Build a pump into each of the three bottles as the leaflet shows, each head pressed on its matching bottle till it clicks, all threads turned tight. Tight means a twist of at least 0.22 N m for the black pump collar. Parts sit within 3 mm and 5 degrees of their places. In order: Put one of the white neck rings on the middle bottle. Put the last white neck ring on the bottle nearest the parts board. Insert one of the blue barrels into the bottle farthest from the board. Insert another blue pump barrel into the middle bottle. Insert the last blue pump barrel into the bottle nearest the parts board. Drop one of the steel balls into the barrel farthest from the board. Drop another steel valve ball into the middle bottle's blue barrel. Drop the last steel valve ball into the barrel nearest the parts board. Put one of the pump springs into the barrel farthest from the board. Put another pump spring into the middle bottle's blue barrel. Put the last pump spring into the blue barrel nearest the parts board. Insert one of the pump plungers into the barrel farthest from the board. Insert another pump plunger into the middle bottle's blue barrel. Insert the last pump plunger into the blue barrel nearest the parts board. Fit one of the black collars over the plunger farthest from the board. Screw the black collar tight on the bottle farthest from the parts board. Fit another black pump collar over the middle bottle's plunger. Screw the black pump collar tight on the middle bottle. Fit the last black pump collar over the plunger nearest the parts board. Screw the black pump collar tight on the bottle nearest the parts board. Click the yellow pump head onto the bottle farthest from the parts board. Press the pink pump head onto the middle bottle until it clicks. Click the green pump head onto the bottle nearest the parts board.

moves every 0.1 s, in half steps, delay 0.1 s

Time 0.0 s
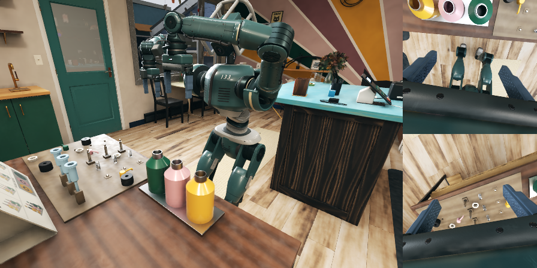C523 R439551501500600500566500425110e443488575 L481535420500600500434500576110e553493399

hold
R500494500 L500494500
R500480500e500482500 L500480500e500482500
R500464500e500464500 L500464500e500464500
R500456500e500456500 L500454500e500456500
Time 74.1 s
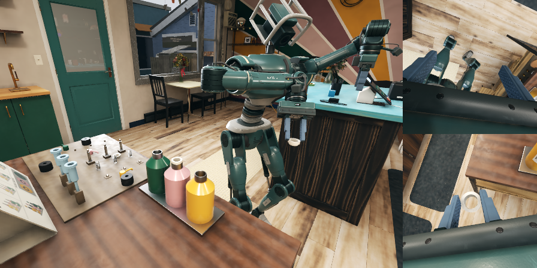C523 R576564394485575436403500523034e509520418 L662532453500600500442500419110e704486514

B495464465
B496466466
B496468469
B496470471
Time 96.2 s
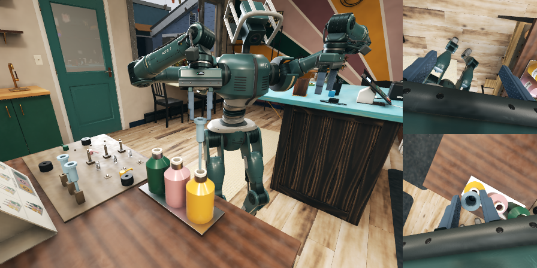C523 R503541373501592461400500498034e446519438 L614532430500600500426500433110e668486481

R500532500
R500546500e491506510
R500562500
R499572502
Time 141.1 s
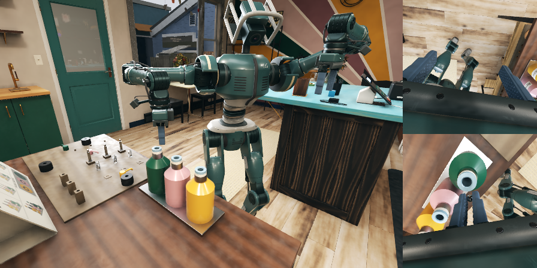C523 R469577410500600500480500598010e427523473 L614532430500600500426500433110e668486481

hold
hold
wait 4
R484504497
R472508496
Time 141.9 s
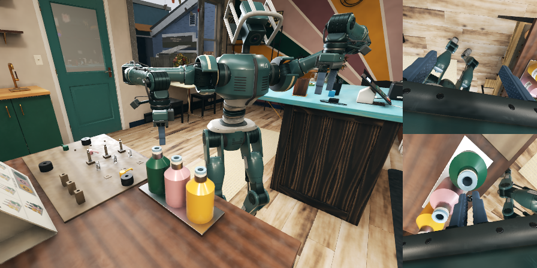C523 R469577410500600500480500598010e427523473 L614532430500600500426500433110e668486481

R472508496
R480508498
R488512499
R496516501
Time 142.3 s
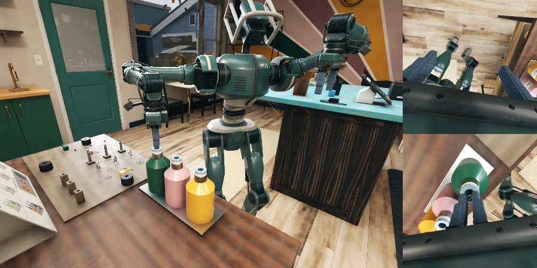C523 R463579409500600500481500598010e426522475 L614532430500600500426500433110e668486481

R500512500
hold
hold
hold
R500500500500500500524
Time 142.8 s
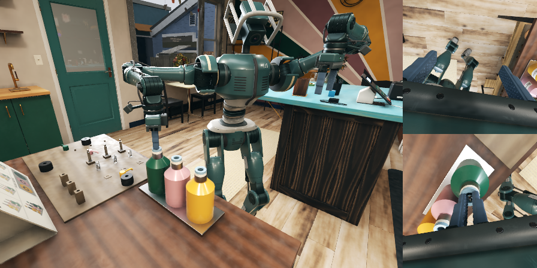C523 R463581409500600500481500598010e426522475 L614532430500600500426500433110e668486481

hold
hold
hold
hold
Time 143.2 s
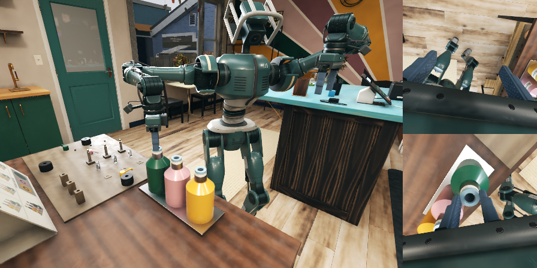C523 R463581409500600500481500598034e426522475 L614532430500600500426500433110e668486481

hold
R496488501
R488470505499500502500
R460466515498500506500
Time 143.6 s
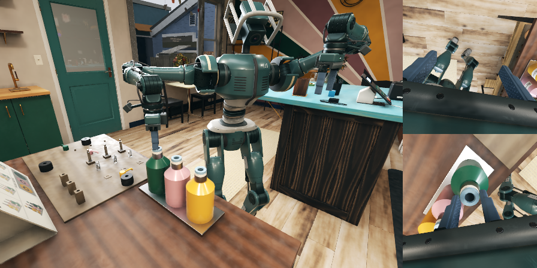C523 R462579409500600500481500598034e426522476 L614532430500600500426500433110e668486481

R420480533498500508500
R391500543497500510500e493482579
R380518546499500512500e497482582
R380530546498500514500e501482575
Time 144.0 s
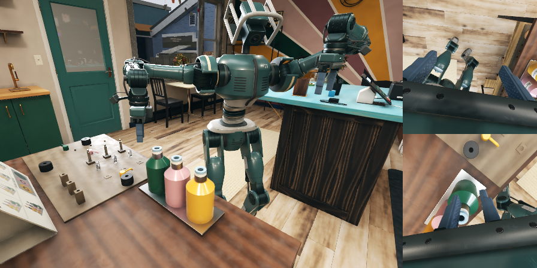C523 R444577416494600499481500598034e425519487 L614532430500600500426500433110e668487481

R381536544498500514500e504482566
R383544545496500513500e506486552
R386550546498500514500e506490543
R389554545498500514500e505496533
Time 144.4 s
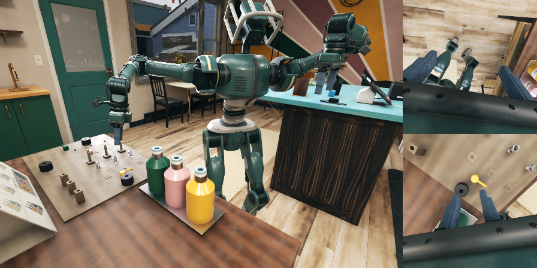C523 R419585426485599497481500598034e426515501 L614532430500600500426500433110e668486481

R390560541498500514500e503498518
R398564537497500512500e501500504
R406570537497500512500e499506498
R425564530497500512500e497508489
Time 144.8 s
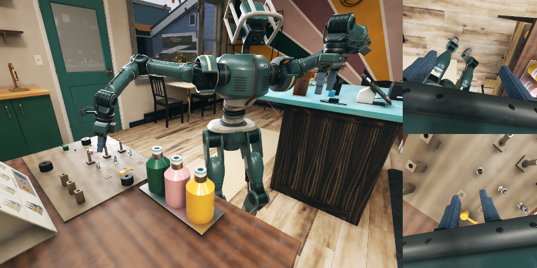C523 R396599435476597495480500598034e427515505 L614532430500600500426500433110e668486481

R448550520498500508500e497510489
R470532510498500506500
R489514503
hold
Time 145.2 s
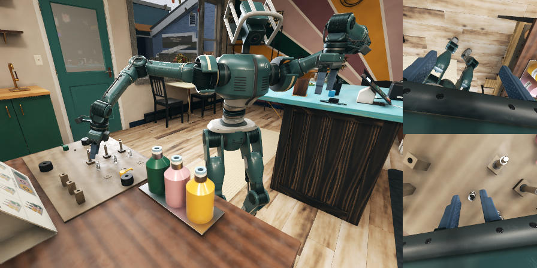C523 R386609439471596494480500598034e426517503 L614532430500600500426500433110e668486481

hold
hold
hold
R500514500500502500494
R500528500
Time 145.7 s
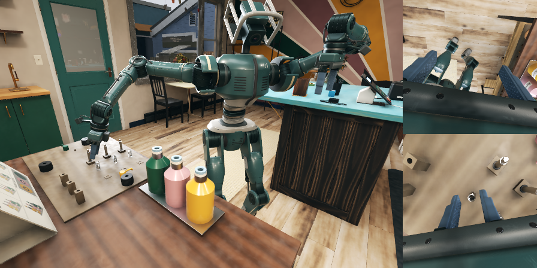C523 R386609439471595494480500598034e426517503 L614532430500600500426500433110e668486481

R501532498
R501530498
R500526500
R502518501
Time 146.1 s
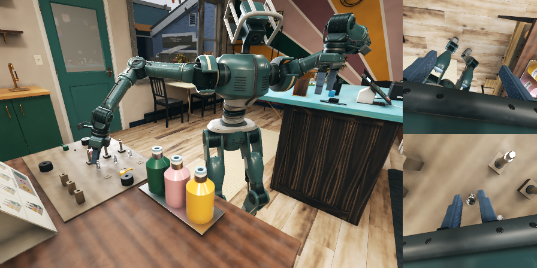C523 R386616438471595494481500598028e425518500 L614532430500600500426500433110e668486481

R499510502
hold
R500500500
hold
R500500500500500500472
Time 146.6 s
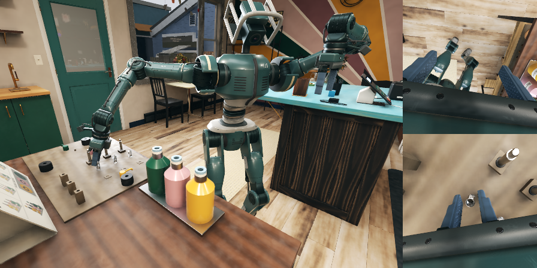C523 R386618439471595494481500598028e425519498 L614532430500600500426500433110e668486481

hold
hold
hold
R500496500
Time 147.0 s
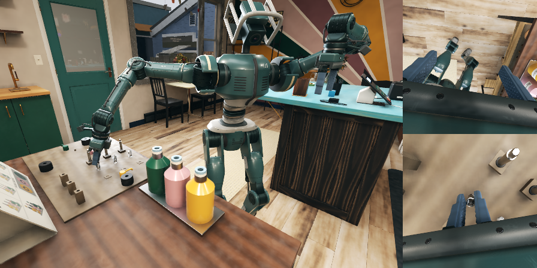C523 R386618439471595494481500598016e425519498 L614532430500600500426500433110e668486481

R500478500500498500500
R505454497500496500500
R522428488500488500500e506486537
R544412478502478501500e508482542
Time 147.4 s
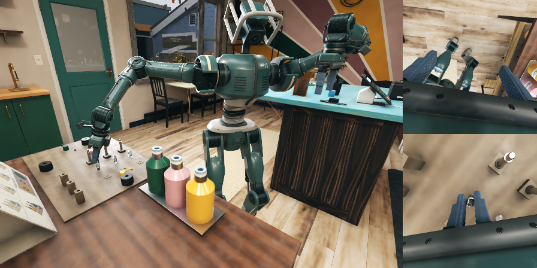C523 R387613438471595493480501598016e426517501 L614532430500600500426500433110e668486481

R564410467502472499500e507484531
R578418460501470498500
R588426455501470498500
R591434452500472500500
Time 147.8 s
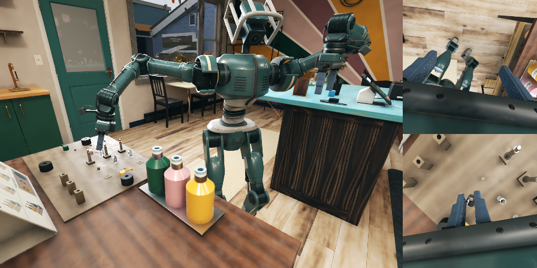C523 R399594432473595488462500592016e427514508 L614532430500600500426500433110e668486481

R596438449500472500500
R598444450501470498500e495508476
R600448450501470498500e493512469
R603452449501472498500e492512458
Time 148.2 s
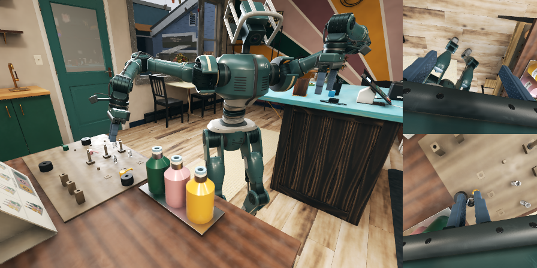C523 R419580422476595483443500582016e427513506 L614532430500600500426500433110e668486481

R604456449501472498500e492516441
R605458447500470500500e493522431
R603462447500470500500
R607468448501470498500
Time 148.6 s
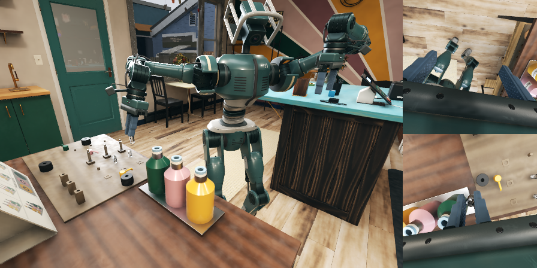C523 R442569411480595478426500568016e425516494 L614532430500600500426500433110e668486481

R608472446501472498500
R609476447500472500500
R610484445500472500500
R610490445500472500500
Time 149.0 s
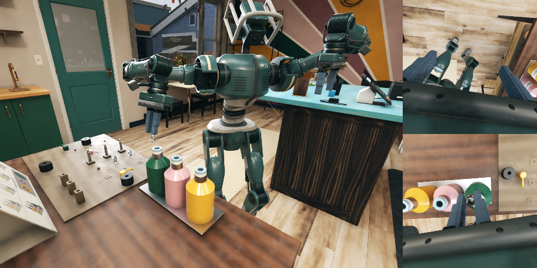C523 R465563399485596474413500550016e427522473 L614532430500600500426500433110e668486481

R609500447501470498500
R609508447501470498500
R600520450498474499500e553518420
R588530457498476499500
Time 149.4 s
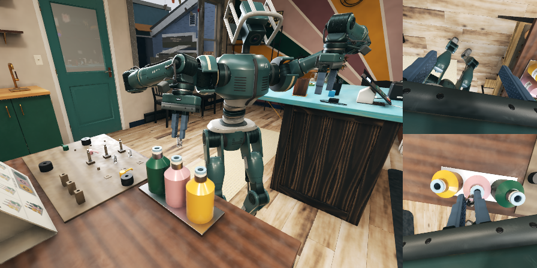C523 R488562387491596472405500530016e437529450 L614532430500600500426500433110e668486481

R565530469498482499500
R541526481500488500500
R519514491500494500500
hold
